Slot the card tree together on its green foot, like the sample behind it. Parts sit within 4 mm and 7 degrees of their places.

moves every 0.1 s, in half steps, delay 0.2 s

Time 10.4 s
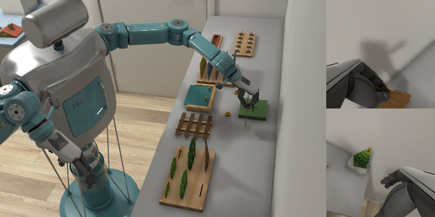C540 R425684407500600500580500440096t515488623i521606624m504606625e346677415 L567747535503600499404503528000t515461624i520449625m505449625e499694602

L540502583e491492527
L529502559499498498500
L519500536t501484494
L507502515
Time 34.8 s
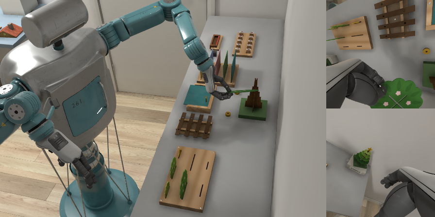C540 R425684407500600500580500440096t515488623i521606624m504606625e346677415 L548727537589546502536427558000t517448619i522438627m504437625e495671614

L534500537548548487500
L538508528544542488500
L537514517532532489500
L527516509521522494500
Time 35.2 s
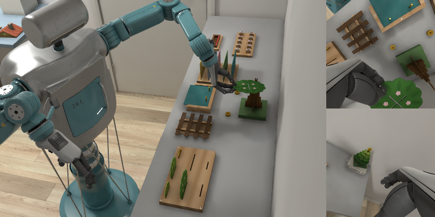C540 R425684407500600500580500440096t515488623i521606624m504606625e346677415 L556726545591538483540409508000t517448619i522438627m504437625e494671615

L518510503510512497500
L508504501
hold
hold
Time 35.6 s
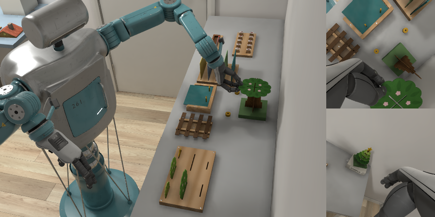C540 R425684407500600500580500440096t515488623i521606624m504606625e346677415 L561728547589538475536407490000t517448619i522438627m504437625e495672614

L502500509
L505502522
L511504540500498497500e492520532
L516504556
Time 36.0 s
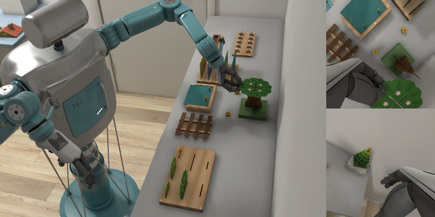C540 R425684407500600500580500440096t515488623i521606624m504606625e346677415 L562729548589538475536407490000t517448619i522438627m504437625e495672614

L518506567502498499500
L518504567500498497500
L515504554500498497500
L510506535
